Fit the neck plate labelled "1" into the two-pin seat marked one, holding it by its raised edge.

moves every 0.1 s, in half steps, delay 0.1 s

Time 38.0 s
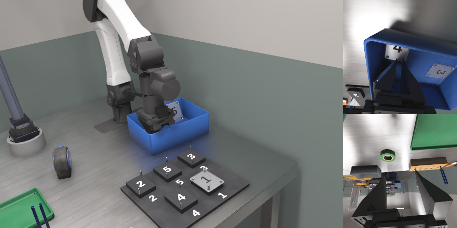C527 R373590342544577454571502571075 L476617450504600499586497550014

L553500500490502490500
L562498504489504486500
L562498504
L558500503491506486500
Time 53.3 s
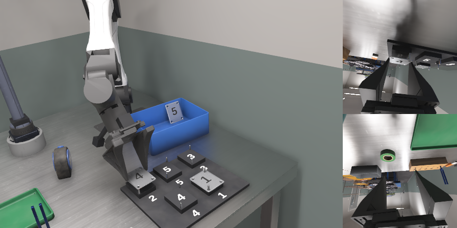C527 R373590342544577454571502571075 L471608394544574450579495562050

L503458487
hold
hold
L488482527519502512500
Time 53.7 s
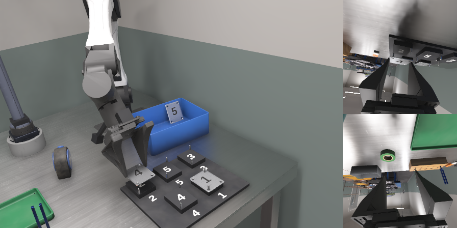C527 R373590342544577454571502571075 L471606394544574449579496562050

L475486561542508523500
L469470581553510533500
L472454594554512541500
L474440623557514543500
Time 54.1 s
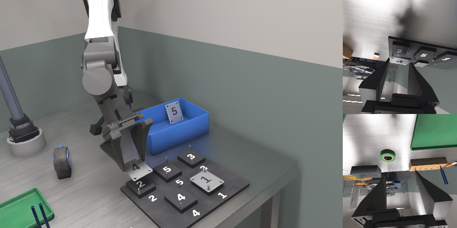C527 R373590342544577454571502571075 L469603397539581456580494560050

L477428651557516543500
L481420670556516541500
L489414679552518540500
L500418680547518537500
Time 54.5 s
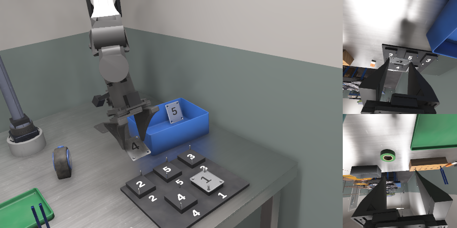C527 R373590342544577454571502571075 L469596412524594474583495556050

L508434679547518535500
L512462682549518534500
L515488683549518536500
L520512672547514535500
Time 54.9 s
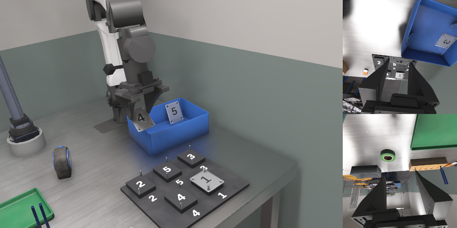C527 R373590342544577454571502571075 L472589433511599492585495553050

L521538657544510533500
L512564635545508535500
L501576602541506536500
L494576571536506533500
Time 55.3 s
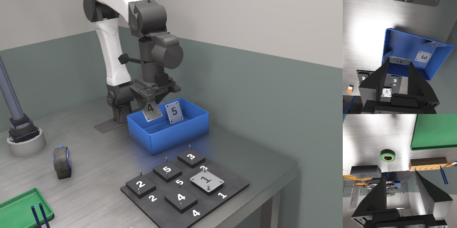C527 R373590342544577454571502571075 L476593453498599511585496552050

L492568547531506528500
L500554527522506517500
L511538512513506505500
hold
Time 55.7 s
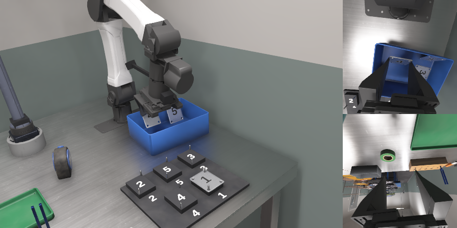C527 R373590342544577454571502571075 L475601460485596525586500551050

L513518505
hold
hold
L496508517513500503500
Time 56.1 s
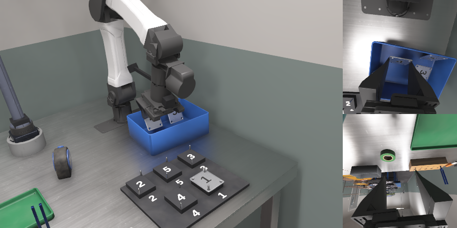C527 R373590342544577454571502571075 L476603460486595527587499550050

L487506525522500507500
L486510530526500508500
L484512530529500510500
L484512530529500510500
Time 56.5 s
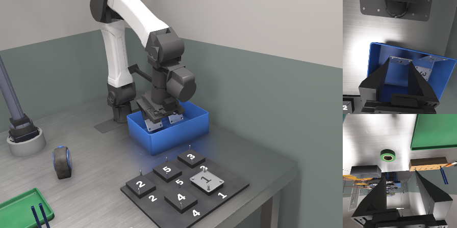C527 R373590342544577454571502571075 L476604461484594531587498549050

L483512526525500509500
L484510522522502507500
L486508520518500506500
L493508514513500503500
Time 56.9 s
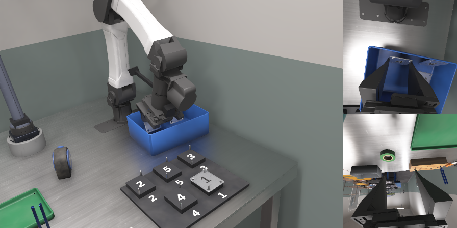C527 R373590342544577454571502571075 L474606463481591538587497549050

L497510507508500500500
hold
hold
hold
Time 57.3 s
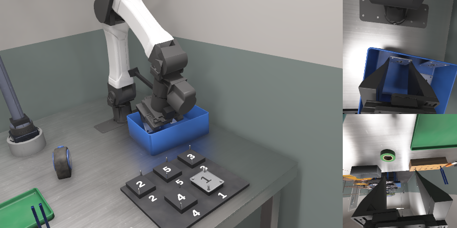C527 R373590342544577454571502571075 L474607463481590540587497549050

L499510506504502499500
L497512507
L498514509504504499500
L498512509502504502500
L498512509
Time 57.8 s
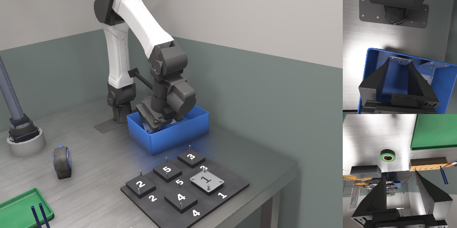C527 R373590342544577454571502571075 L474607463480590540587497549050

hold
L500510508502506500500
L499508506500504498500
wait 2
L501504506
L503500503502504500500
L501498506504504501500
L500496508505504503500
L498498509507504505500
L498502511509504504500
hold
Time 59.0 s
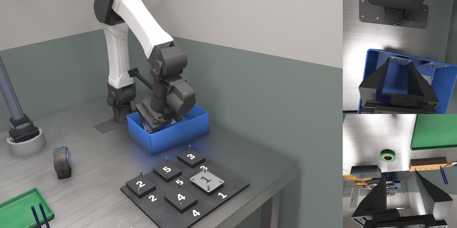C527 R373590342544577454571502571075 L474607464480589540587497549050

hold
hold
L499502506507504503500
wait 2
L501504506
L501504504
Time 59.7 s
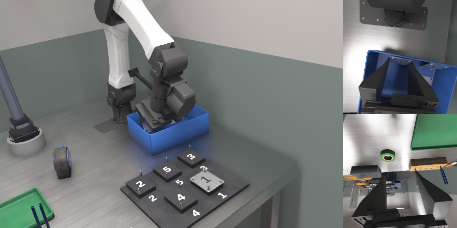C527 R373590342544577454571502571075 L473607464479588542587498549050

L501506504
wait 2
L501506504505504503510
L501506504504504501508
hold
L500506502504504501500
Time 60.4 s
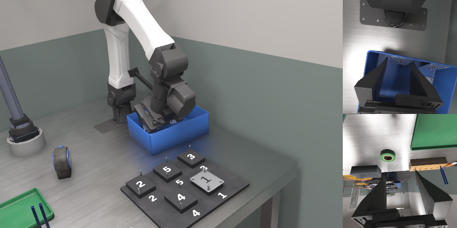C527 R373590342544577454571502571075 L473607464478588543587498549058

hold
hold
hold
L503504503
hold
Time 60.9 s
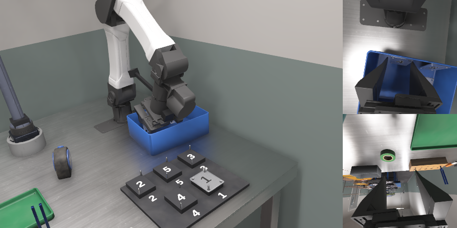C527 R373590342544577454571502571075 L473607464478587543588498548058

hold
L504498499
L507490494502502502500
L508482490
L511474485503506503500
L516464482501512504500
L519460483498524509500
L525458482494546508500
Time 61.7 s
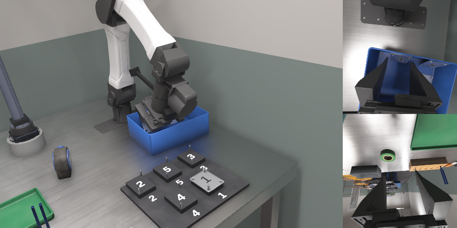C527 R373590342544577454571502571075 L474606463479588543588498548058

L531460483488568509500
L541464481487586505500
L551468482484600504500
L556476485484606504500
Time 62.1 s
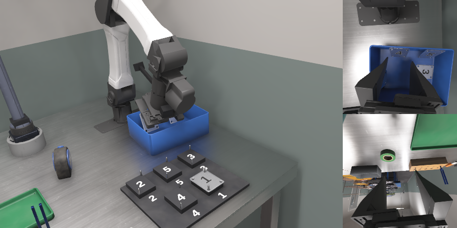C527 R373590342544577454571502571075 L477602460484589543595502531058

L557486489485610505500
L558500483482610504500
L557512479480608504500
L554518484483606506500
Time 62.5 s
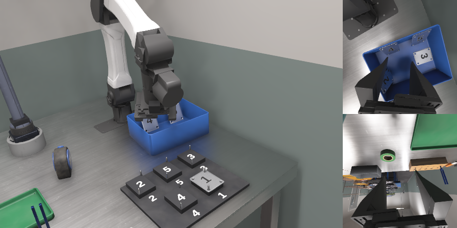C527 R373590342544577454571502571075 L482599458499592540599505489058

L554518486485604507500
L558520485485600505500
L560522482484598504500
L556524483484594504500
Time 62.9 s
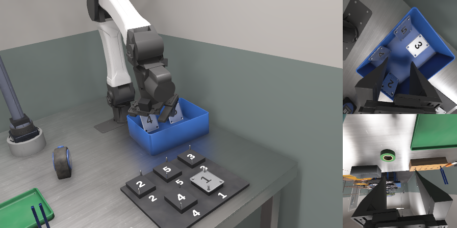C527 R373590342544577454571502571075 L487601458510595531587507451058

L551526482484588504500
L544526486484580504500
L539526489484570504500
L536526494486556501500
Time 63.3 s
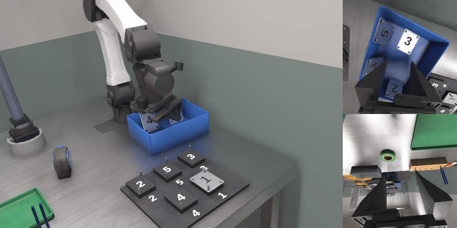C527 R373590342544577454571502571075 L492605457516597520564505424058

L534526496486542501500
L530534504493526504500
L523540511497514505500
L516538515501508506500
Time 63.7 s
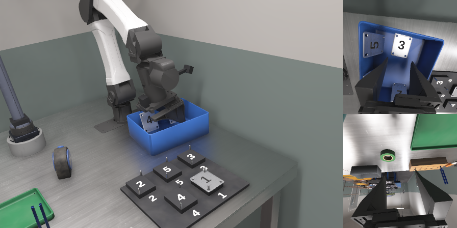C527 R373590342544577454571502571075 L497608459519597513549503413058

L507534515502504508500
L503528512
hold
hold
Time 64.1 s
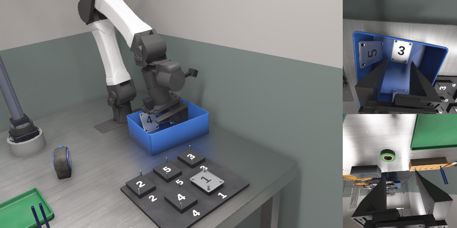C527 R373590342544577454571502571075 L499611461517598514547504412058

hold
L502518491494502501500
L507524486490502500500
L508530488
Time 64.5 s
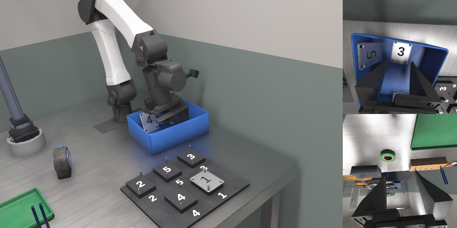C527 R373590342544577454571502571075 L499611461517598513547504412058

L505532493492500502500
L499532496495500503500
L496528499
L494524501499500504500
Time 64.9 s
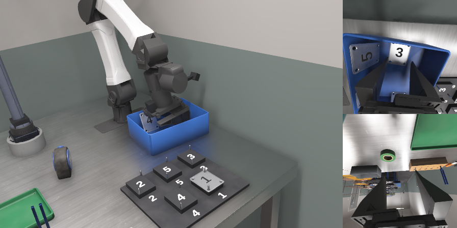C527 R373590342544577454571502571075 L500614460518598510547501412058

L496520501
hold
L498514500
hold
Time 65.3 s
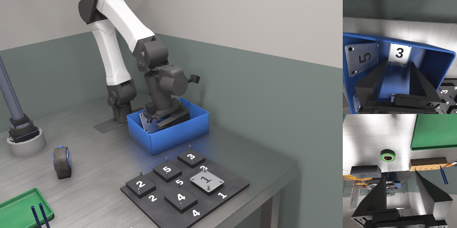C527 R373590342544577454571502571075 L500616460517598510547501412058

hold
L497512503501500504500
L495512503503500503500
L495516505505500505500
L493518506506500507500
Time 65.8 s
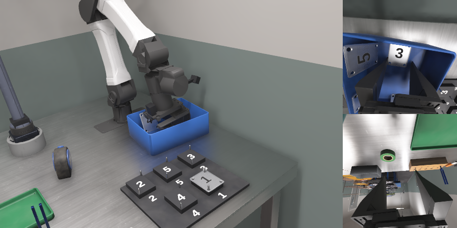C527 R373590342544577454571502571075 L500616460517598510547501412058

hold
L493516506506500507482
hold
hold
